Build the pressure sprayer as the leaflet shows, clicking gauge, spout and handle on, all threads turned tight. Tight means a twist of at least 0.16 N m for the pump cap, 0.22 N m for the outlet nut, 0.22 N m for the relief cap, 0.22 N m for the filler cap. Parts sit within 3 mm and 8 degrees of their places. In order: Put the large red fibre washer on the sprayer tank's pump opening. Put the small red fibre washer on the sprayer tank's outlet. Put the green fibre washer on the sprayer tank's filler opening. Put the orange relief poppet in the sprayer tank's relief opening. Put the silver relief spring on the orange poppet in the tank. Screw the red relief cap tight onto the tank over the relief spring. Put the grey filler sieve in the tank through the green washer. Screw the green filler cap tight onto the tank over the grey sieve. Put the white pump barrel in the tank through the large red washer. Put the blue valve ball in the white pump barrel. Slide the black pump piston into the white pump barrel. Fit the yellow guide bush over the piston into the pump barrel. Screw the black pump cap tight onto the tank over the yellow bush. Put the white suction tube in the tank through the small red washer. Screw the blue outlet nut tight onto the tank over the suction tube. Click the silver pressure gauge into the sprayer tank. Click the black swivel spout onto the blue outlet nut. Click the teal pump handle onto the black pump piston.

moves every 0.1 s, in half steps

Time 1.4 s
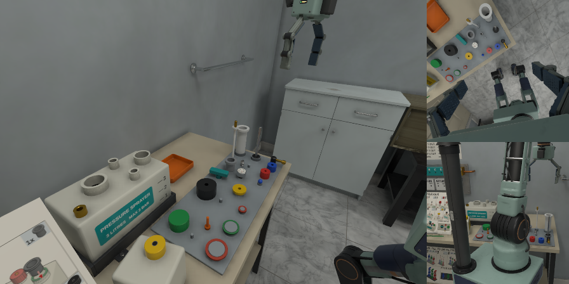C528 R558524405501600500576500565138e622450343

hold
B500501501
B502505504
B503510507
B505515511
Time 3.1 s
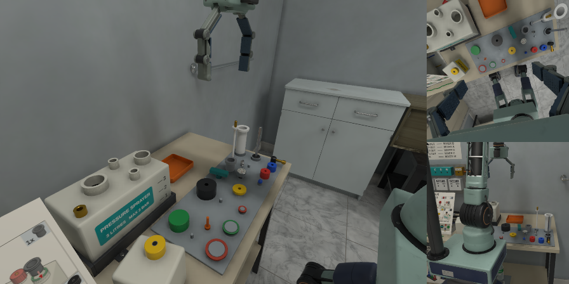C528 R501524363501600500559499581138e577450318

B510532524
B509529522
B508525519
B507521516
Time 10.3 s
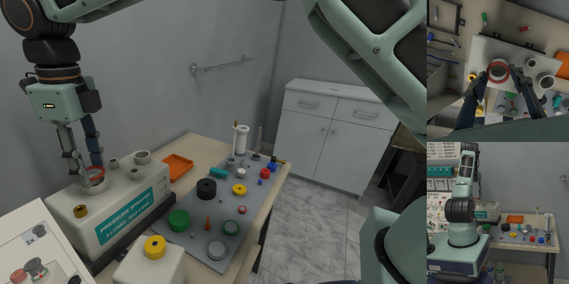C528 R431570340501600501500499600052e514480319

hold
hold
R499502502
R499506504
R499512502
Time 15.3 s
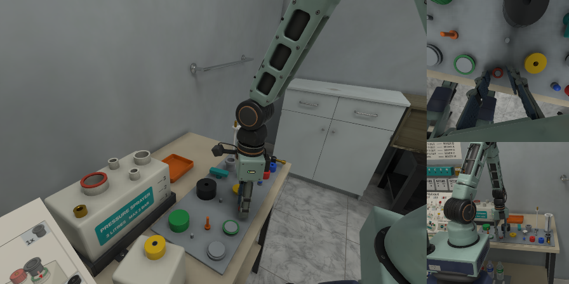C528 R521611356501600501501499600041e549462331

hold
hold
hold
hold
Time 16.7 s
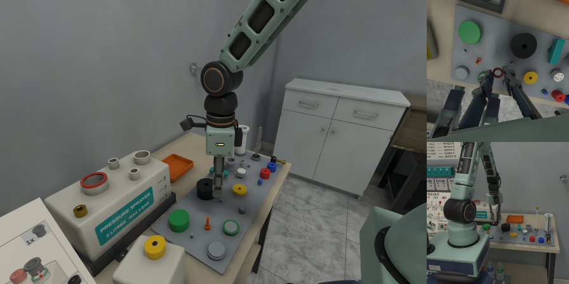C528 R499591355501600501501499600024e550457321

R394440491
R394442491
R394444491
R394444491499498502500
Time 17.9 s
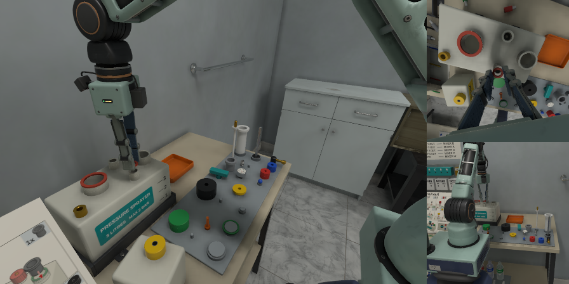C528 R449570351501600501500499600024e527470322

hold
R501502498
R503506499
R503510499
R500514500
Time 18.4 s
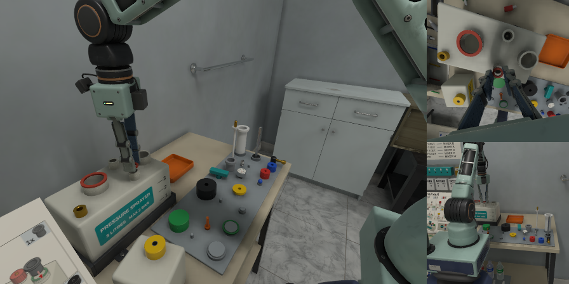C528 R450572350501600501500499600024e527470322

R500516500
R500514500
R500508500
hold
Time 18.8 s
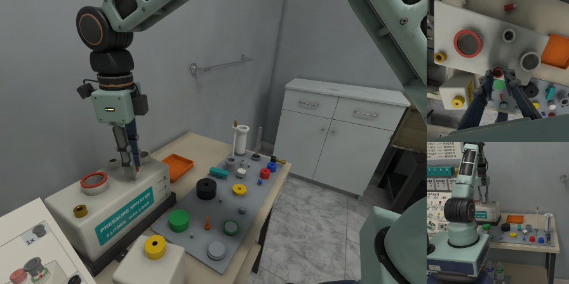C528 R450574350501600501500499600024e526471323

hold
hold
R500500500500500500511
hold
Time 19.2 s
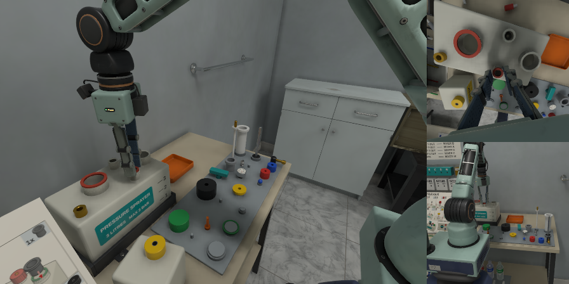C528 R450574350501600501500499600032e526471323

hold
hold
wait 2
R500486500
R506476500
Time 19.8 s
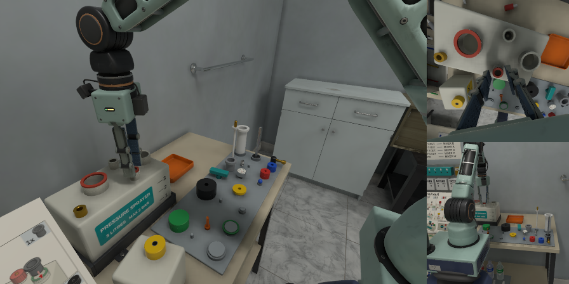C528 R450573350501600501500499600035e527470323

R535482495
R569500488500500500526
R588520486
R597540485
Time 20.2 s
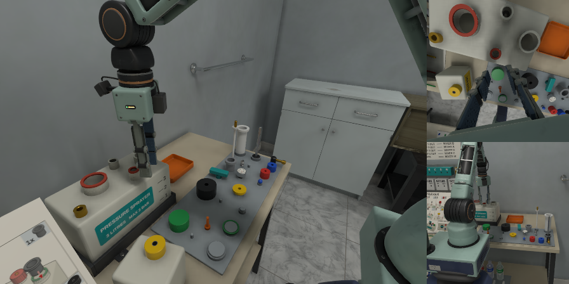C528 R463573348500600501500499600044e536463320

R598550483
R595552484
R597554485
R597554485
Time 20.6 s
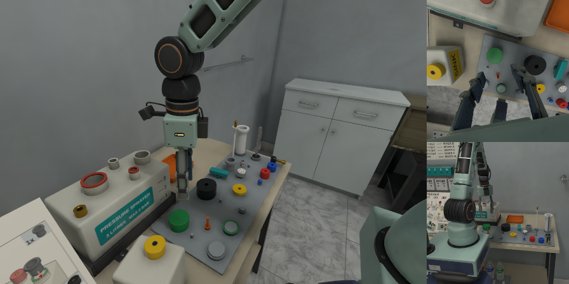C528 R484585345500600501500499600061e546457316

R595556486
R590558487499502497500
R584560487
R569558488
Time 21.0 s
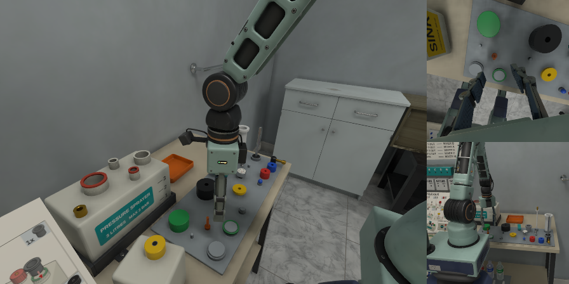C528 R504598342501600500501500600061e550456317

R546550494
R520534496
R509516499
R502504501
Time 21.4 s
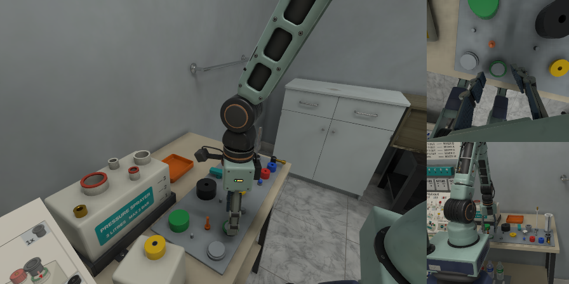C528 R511605341501600500501500600061e547458320

R500500500
hold
hold
R500508500
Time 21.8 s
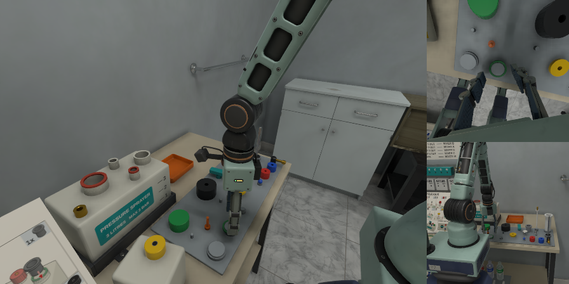C528 R511606341501600500501500600061e547458320

R500516500
R500518500
R499518502
R499516502
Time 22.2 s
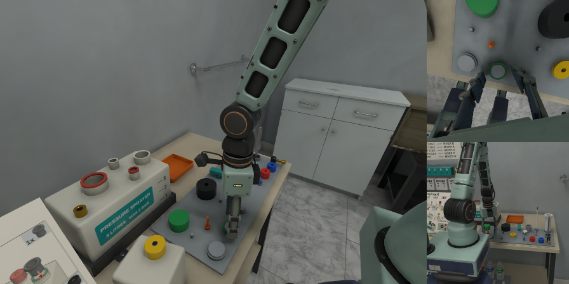C528 R511609341501600500501500600061e544460322

R500514500
R500508500
hold
hold
R500500500500500500477
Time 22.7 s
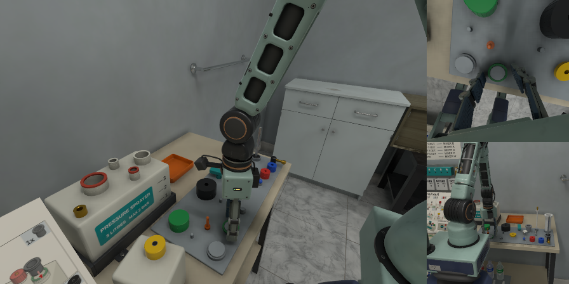C528 R511611341501600500501500600061e543461323

hold
hold
hold
hold
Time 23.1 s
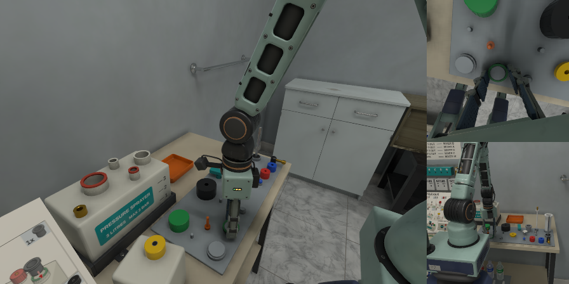C528 R511611341501600500501500600044e543461323

hold
hold
hold
R497484501
R491464503500502500500
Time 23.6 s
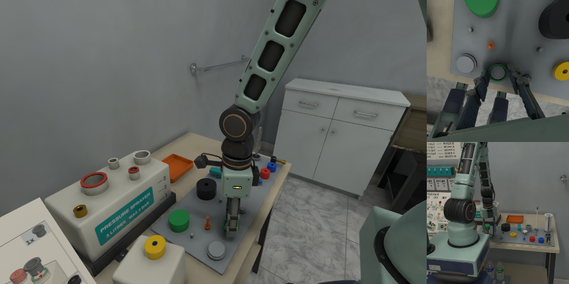C528 R511609341501600500501500600044e544460322

R466440514502506501500
R439428527500512500500
R421424536498516499500
R411424541500518500500
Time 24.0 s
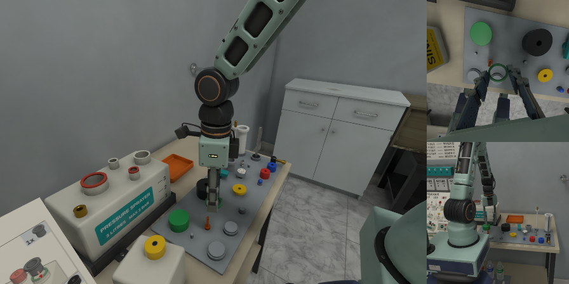C528 R497593347501600500511499599044e547457318

R409428540500518500500
R405430541499518502500
R404432543499518502500
R404432545500518500500
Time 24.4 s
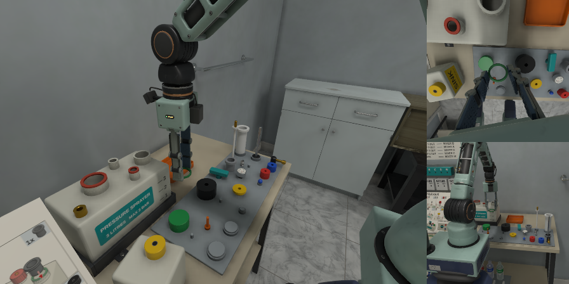C528 R476577357501600500525500597044e542460320

R404438545502518501500
R399442546502520501500
R402460544500520500500
R407482542499518502500
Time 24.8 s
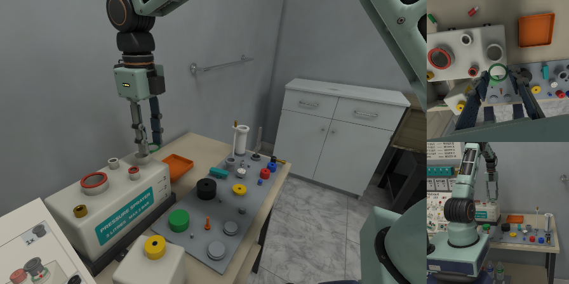C528 R455566366502600500539499592044e530469325

R436510528501512503500
R470528514
R492522506501502503500
hold
